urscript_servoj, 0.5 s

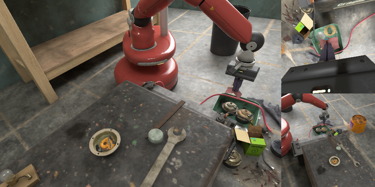R joints -22 55 28 81 -30 52 102, 523 379 287, 0 0 -100, -69 -73 0, 2. Torso joints 73. Camera 1099 -43 818, -76 -1 -65, 7 99 -10
servoj([-0.3847, 0.9567, 0.4957, 1.4153, -0.5217, 0.9006, 1.7854])
rq_move(251)
set_torso([0.073])

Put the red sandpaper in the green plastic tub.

servoj([-0.4691, 1.1714, 0.4516, 1.3005, -0.6003, 0.7963, 1.7887])
rq_move(255)
set_torso([0.074])
